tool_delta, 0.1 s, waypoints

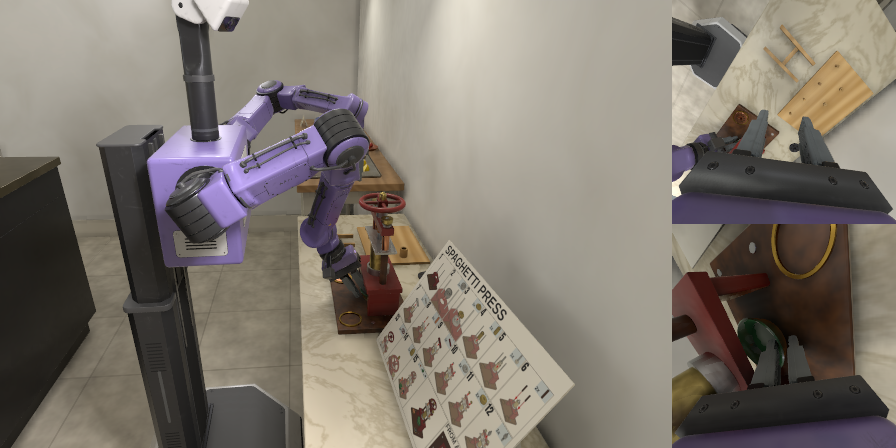R 74 635 970, 54 84 0, -84 54 1, 16. L 53 411 1254, 0 100 0, 81 0 58, 44. Base. Camera 673, 1 41 91, 100 -1 0

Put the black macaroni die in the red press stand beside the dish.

R499496499510500500500 L500499500500500499500 B500500501
